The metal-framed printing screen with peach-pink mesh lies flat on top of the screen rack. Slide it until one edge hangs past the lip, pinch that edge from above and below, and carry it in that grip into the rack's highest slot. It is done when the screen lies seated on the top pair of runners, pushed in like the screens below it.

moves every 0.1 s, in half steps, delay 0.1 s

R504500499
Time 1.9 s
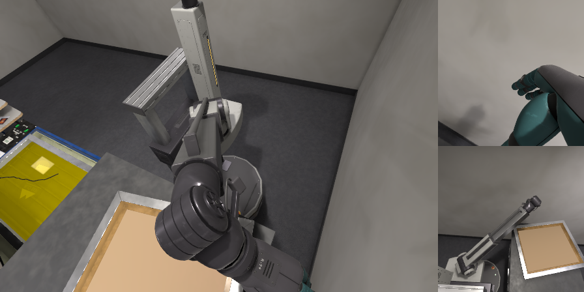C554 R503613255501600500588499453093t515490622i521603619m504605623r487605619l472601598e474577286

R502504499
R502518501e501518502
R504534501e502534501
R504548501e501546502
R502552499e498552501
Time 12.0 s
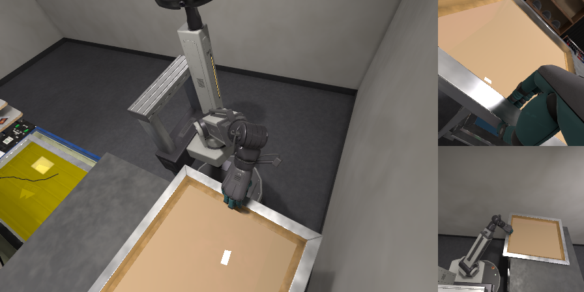C554 R489666311500600499447499415028t514528622i520570623m505571623r487571620l472565608e493632355

R566498548502506499500
R566500548
R556498542502504499500
R542498532
R526498519t503518494i500487498m500494499r500496499
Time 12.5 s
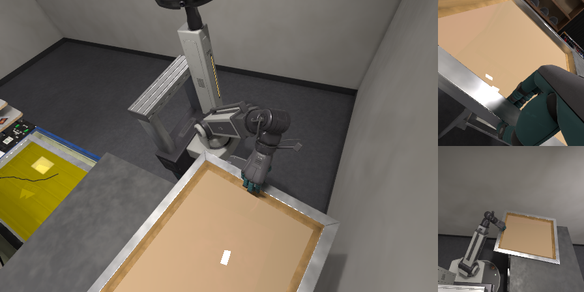C554 R505666323499600500443499418028t515527622i520570623m505571623r487570620l472565608e506632364

Rt499500500i500501500m500501500r500501500
R507498504t500499500l500501500
Rr500501500
Rt500499500i500499500m500500499l500502500
Ri500499500r500501500l500502500
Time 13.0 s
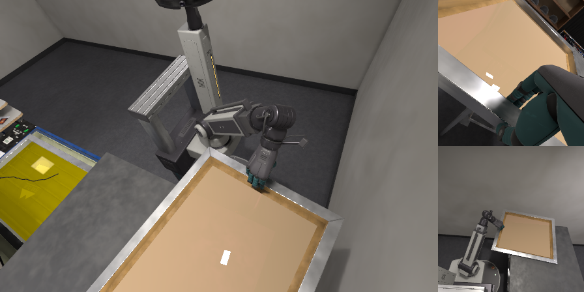C554 R508666326500600500443500418032t515526622i520573624m505573623r487573620l472566608e508631366

Rt500495500i500504500m500504500r500504500l500506500
Rt500492500i500507499m500509500r500507500l500511500
Rt500490500i501508499m500511500r500509500l500513499
Rt500490500i501508499m500511500r500510500l500512498
Rt500490500i501508500m499510500r500510499l500510498
Ri500505500m499506500l500508498
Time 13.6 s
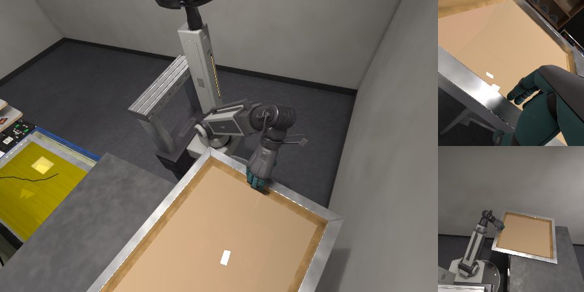C554 R508666326500600500443500418053t515515622i521582623m505585623r487583620l472580607e509631366

Rm500502500r500502500
Rm500499500r500499500
Rm500497500
Rm500497500
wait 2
R502484499493502504500t500496500i500503500m500503500r500503500l500503499
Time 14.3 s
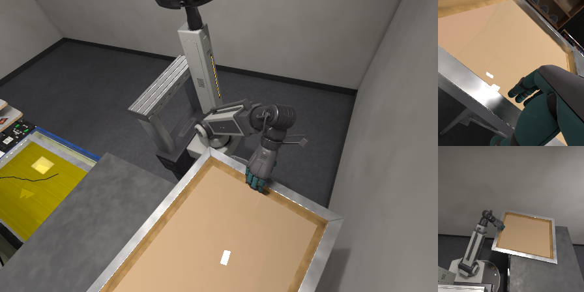C554 R508666326500600500443500418064t515508622i521587623m504588623r487588619l472588605e508631366

R502466501486502510500t500493500i500507499m500507500r500507500l500506498
R504460501483500513500t500490500i500509498m500510500r500510500l500508497
R504460501483500513500t500489500i500510498m500511500r500511500l500508496
R504460501482500511500t501489500i500510497m500511500r500511500l500507496
R504462501482500511500t501492500r501505501l500505497
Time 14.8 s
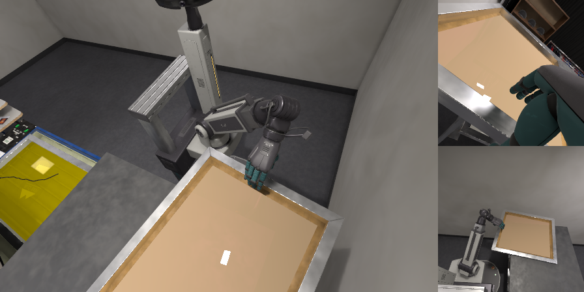C554 R508658326492599489443486419084t514498622i521597621m504598623r487598619l472596601e512628370

R504462501483500513500
R502464501485500513500t500498500r500501500
R502478499490500507500r500502499
hold
hold
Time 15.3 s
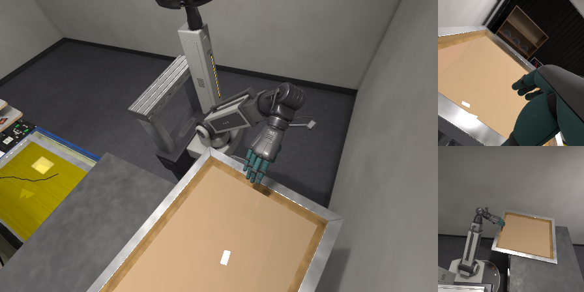C554 R508648326482595475445469422093t515490622i521603619m504605623r488605620l472601599e515626375

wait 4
R501502498
hold
hold
hold
Rt500499500i500502499
Rt500493499i500509496m500505498r500502499l500501500
Rt499483494i500516491m500511494r500509496l499505497
Rt500478487i500521485m500522485r500516490l498513490
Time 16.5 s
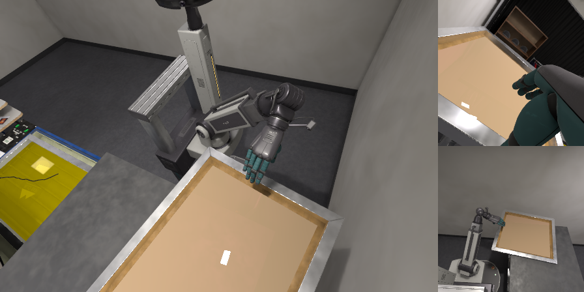C554 R508649326482595475445469422093t515487622i521607618m504606623r488606619l472601598e515626375

Rt503481485i500518485m500522483r500522485l497519483
Rt500489489i500510490m500514488r500517486l497517482
Rt499496494i500505494m500506493r500508493
Rr500504495
hold
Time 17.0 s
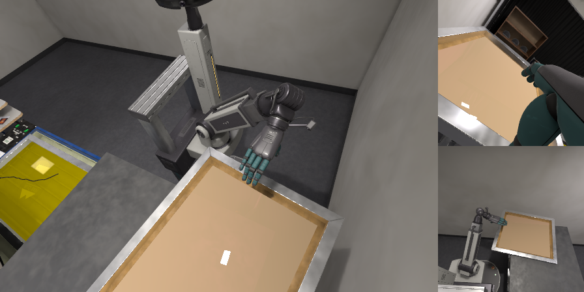C554 R508649326482595475445469422093t515463606i521630600m504631604r488630602l468623578e515626375

R514500490501492502500t500503501i500494505m500496504r500493506l502497505
R533496478500476506500t500504503i500494505r500494505
R544494473496466509500t500505503i500495505m500496504r500494505l502496505
R544494473495464510500t500506503i500496504m500495504r500497503l501496505
R540494474495464510500t500505503i500496503m500495504
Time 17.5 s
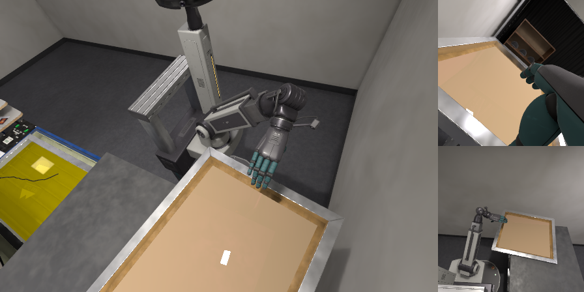C554 R513648323483594471458466416093t515467608i521625604m504628607r488626606l470620582e516626375

R540492472495464510500i500498501m500499501
R540490474493466510500t501509506i500494504m500497502r500499500
R543488477491466511500t500501501i501500500m500501500
R544488479489464512500t500505503i500498501m500498501
R543488482488464510500t500496498i500502499m500500501
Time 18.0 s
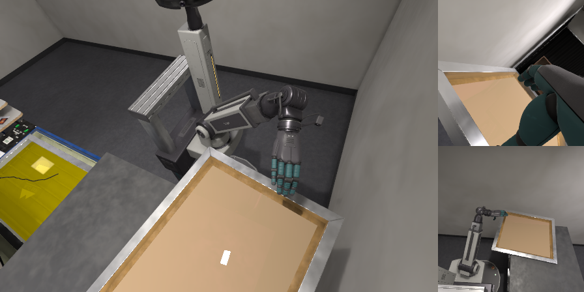C554 R524645316484591461490459409093t515475613i521619608m504623611r488623608l470617586e517627374

R543486483488466510500m500499501
R545484483486466510500
R546484485484468511500
R545482489484468509500
R545480491482468509500
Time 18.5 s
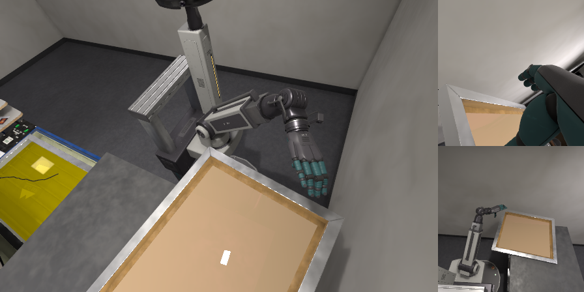C554 R536641312490584446522449417093t515472612i521621607m504623611r488623608l470617586e517628374

R543480492479468508500
R544478494479470508500
R544476496477472509500
R546474499475472507500
R544474502475472507500
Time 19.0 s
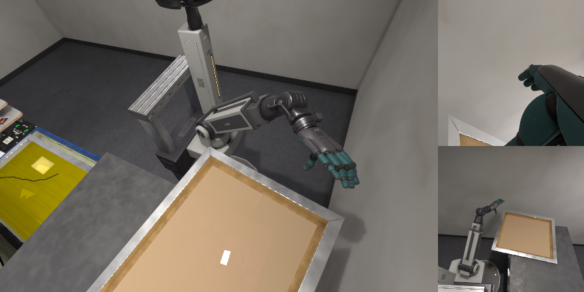C554 R548634310500572430548439437093t515472611i521621607m504623611r488623608l470617586e517630374

R540474503475474507500
R540472503473476506500
R539470505472476504500
R538468508470476503500
R534468511469480501500
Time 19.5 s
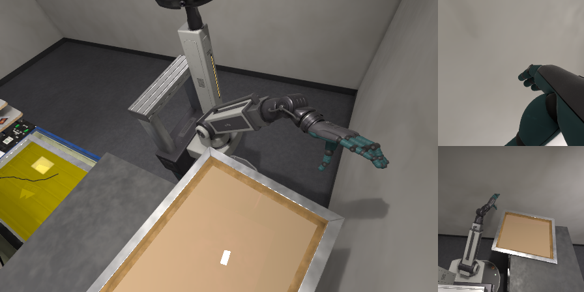C554 R559626311514553416563430467093t515472611i521621607m504623611r488623608l470617586e517632374

R531466512469482501500
R529464514466482499500
R525464514465484495500
R521462517468488489500
R518460518470488484500
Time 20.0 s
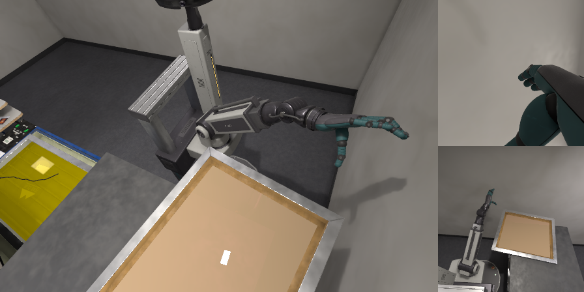C554 R567615315529526408566425500093t515472611i521621607m504623611r488623608l470617586e517635373

R514460521472488481500
R511464524471488479500
R512468528471486479500
R509470531471486479500
R505474532472488481500
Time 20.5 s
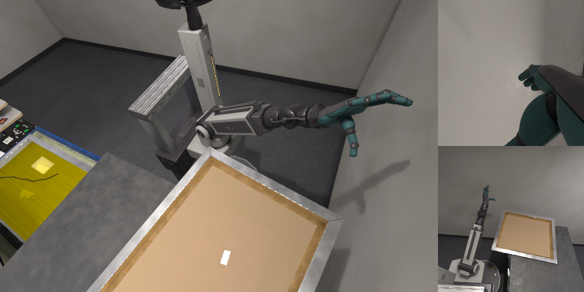C554 R571603322541494409550418528093t515472611i521621607m504623611r488623608l470617586e518640372

R502478535470492482500
R497480532470496482500
R491482527468502482500
R484486523470506482500
R476490519471510479500
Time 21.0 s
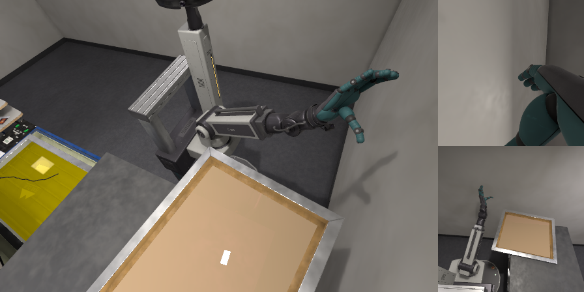C554 R570596331542462417534422553093t515472611i521621607m504623611r488623608l470617586e520647371

R471492517473514479500
R468496513475516478500
R465500510479518477500
R462504507480520474500
R460508505484522473500
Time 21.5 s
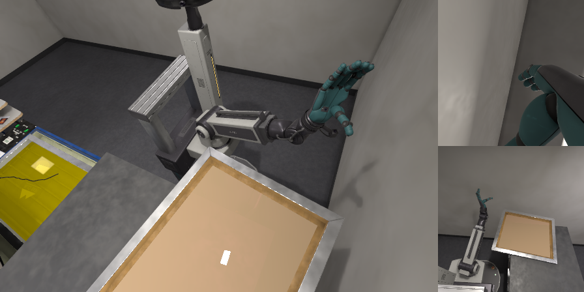C554 R560593337521437425527430567093t515472611i521621607m504623611r488623608l470617586e522653370

R457512502486524475500
R456516500490526474500
R456520498492526473500
R456524498495526474500
R455526496497528474500
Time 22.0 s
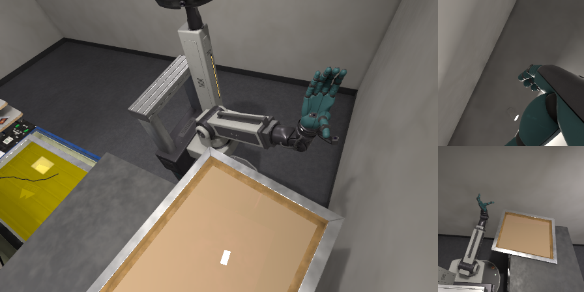C554 R547596338489427432525432569093t515472611i521621607m504623611r488623608l470617586e525660369

R455530496499528473500
R457534496501528475500
R457536496504528476500
R457538496504528476500
R459540495505528476500
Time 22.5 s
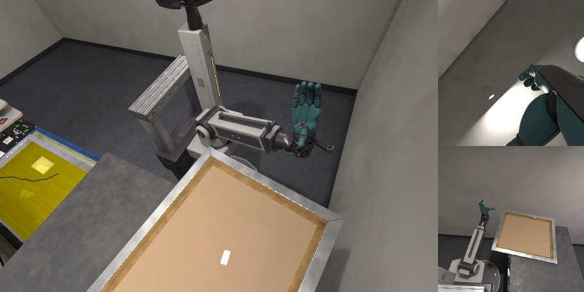C554 R533605338456433440525427563093t515472611i521621607m504623612r488623608l470617586e527667368

R461544495507528475500
R460546497509528474500
R458548500510528476500
R467536501507522481500
R485518498504512491500
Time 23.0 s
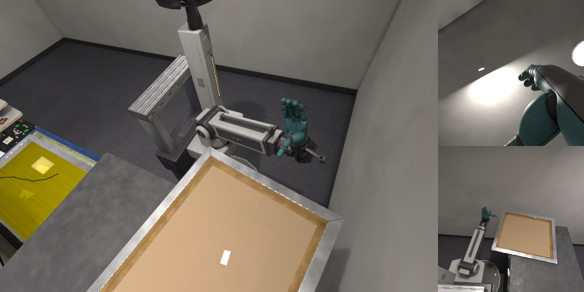C554 R520617338429449451523418552093t515472611i521621607m504623612r488623608l470617586e528673367

hold
hold
hold
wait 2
R502506499e501506502
R502518499e501518502
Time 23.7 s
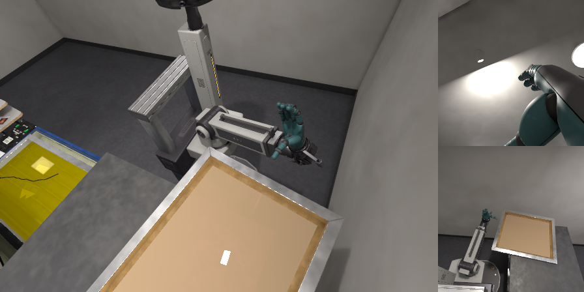C554 R518620339425453454523416549093t515472611i521621607m504623611r488623608l470617586e529673366

R501530498e501530502
R501540498e502540501
R501546498e501544502
R503548497e502546499
R503542497e504542501
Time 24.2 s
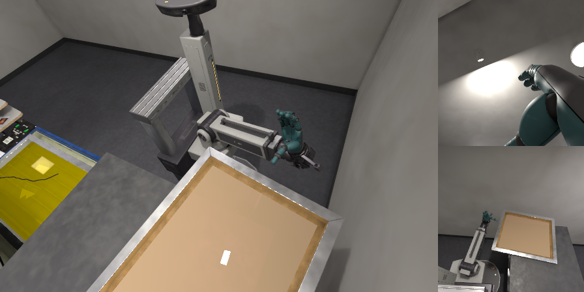C554 R518629339425453454523416549093t515472611i521621607m504623611r488623608l470617586e529682366

R501538498e500538500
R501540498e500540500
R501542498e500542500
R501542498e501542502
R501546498e501544502
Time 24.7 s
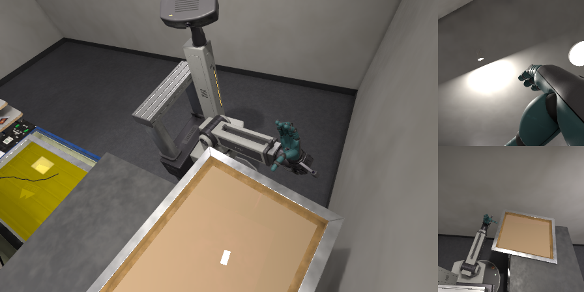C554 R518640339425453454523416549093t515472611i521621607m504623611r488623608l470617586e529693366

R502540499e500540500
R502538499e501538502
R501540498e500540500
R501542498e500542500
R501544498e502544501
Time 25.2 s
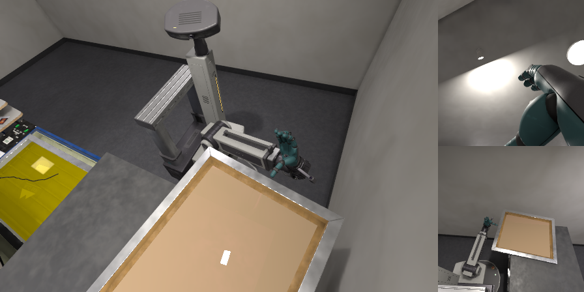C554 R518651339425453454523416549093t515472611i521621607m504623611r488623608l470617586e529705366

R501542498e500542500
R501540498e500540500
R501534498e502536499
R502524499e502526501
R502512499
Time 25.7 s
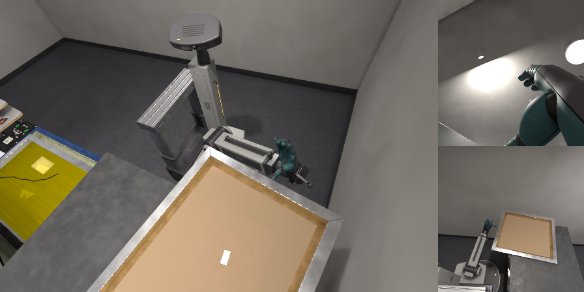C554 R518662339425453454523416549093t515472611i521621607m504623611r488623608l470617586e529715366

hold
hold
hold
R499502498
R499502496t500500501i500499501m500499501l501499501
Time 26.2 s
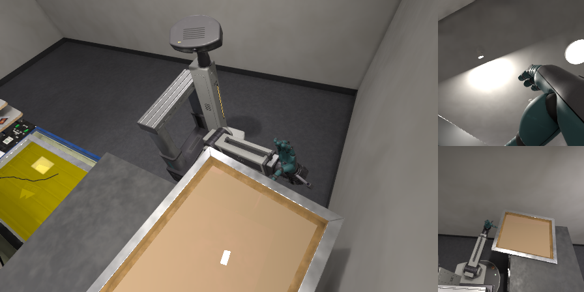C554 R518663339425453454523416549093t515472611i521621607m504623611r488623608l470617586e529717366

R483502471t500503503i500497502m500498502r500498502l501498502
R463500442t500504503m500498500
R447500426t500499500i500499501m500499501r500500501
R447500424t500502501i500499501m500498501r500498501l500499501
R460502441t500503501i500496503m500496503r500495503l501497503
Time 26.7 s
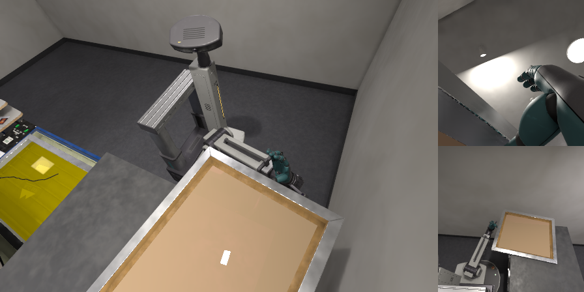C554 R510663327425453454523416550093t515474614i521619609m504621613r488622609l471615588e523717358

R477502463t500504502m500496503
R485500477t500503501
R488500481t500502501i500497501m500499500l500499501
R492500486t500499499i500499500m500500501r500501500
Rt500501500i500499500r500500501
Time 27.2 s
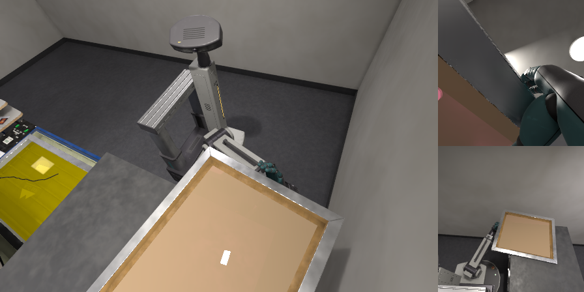C554 R503663318425453454523416549093t515479617i521614612m504616616r488617612l472612591e518717350

Rt500507503i500497502m500498501
Rt500499500i500502499m500498501r500498501
Rt500502501i500499501m500495503r500495503l500496503
Rt500502501i500498502m500495503r500493504
Rm500495503r500494504l500495504
